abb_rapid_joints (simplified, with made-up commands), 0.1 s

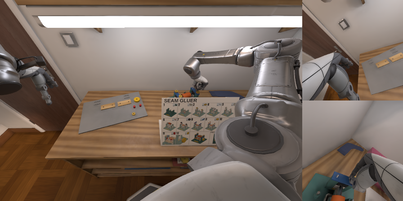R joints 66 91 -86 83 -109 88 -54, 493 -660 146, 1 -1 -100, -43 -90 0, 0, tips 19 52 128, 18 57 132, 7 48 68, -11 46 60. L joints 75 57 -53 124 61 -95 77, 636 149 360, 0 0 -100, -100 0 0, 104, tips 9 10 133, 25 -112 135, 6 -113 135, -11 -113 131. Torso joints 747. Base. Head -30 44. Camera 130 -45 649, 61 -36 -70, -50 -86 0
T_ROB_R: MoveAbsJ [66.2,90.5,-85.9,82.8,-108.7,87.9,-53.7], v10, fine, tool0;
T_ROB_R: g_MoveTo 0.0;
T_ROB_R: Set_thumb [19.3,51.5,127.7];
T_ROB_R: Set_index [18.5,57.2,132.4];
T_ROB_R: Set_middle [7.4,48.2,67.8];
T_ROB_R: Set_ring [-10.9,46.5,59.9];
T_ROB_L: MoveAbsJ [74.6,56.8,-52.8,123.6,60.8,-95.1,76.7], v10, fine, tool0;
T_ROB_L: g_MoveTo 103.7;
T_ROB_L: Set_thumb [8.8,10.0,133.1];
T_ROB_L: Set_index [24.9,-112.4,134.9];
T_ROB_L: Set_middle [6.5,-112.6,135.3];
T_ROB_L: Set_ring [-11.3,-113.2,131.3];
Set_torso [747.4];
Set_base [0.0,0.0,0.0];
Set_head [-30.1,44.3];

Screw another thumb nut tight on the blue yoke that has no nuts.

T_ROB_R: MoveAbsJ [66.0,90.9,-86.0,83.4,-108.5,88.2,-53.5], v30, fine, tool0;
T_ROB_R: g_MoveTo 10.5;
T_ROB_R: Set_thumb [15.3,30.5,132.7];
T_ROB_R: Set_index [16.5,73.2,135.4];
T_ROB_R: Set_middle [7.4,47.2,75.8];
T_ROB_R: Set_ring [-10.9,43.5,66.9];
T_ROB_L: MoveAbsJ [74.6,56.9,-52.7,123.8,60.9,-95.2,76.7], v20, fine, tool0;
Set_base [-0.1,0.2,0.0];
